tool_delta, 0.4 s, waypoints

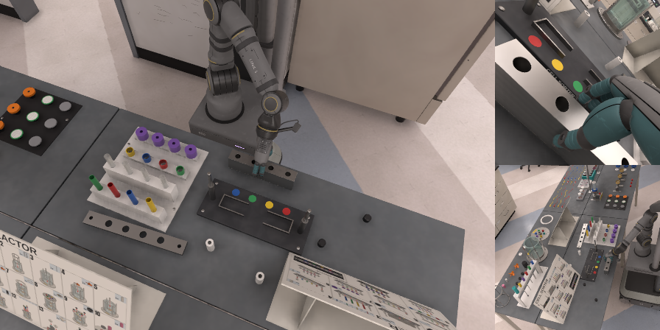R 64 944 538, 0 100 0, -38 0 -93, 30, tips 14 17 107, 20 59 105, 3 60 105. Base. Camera 990, 2 86 50, 100 -2 0

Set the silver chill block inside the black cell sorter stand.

R500501495499500500485t499535490i498481493m501482492 B500500500
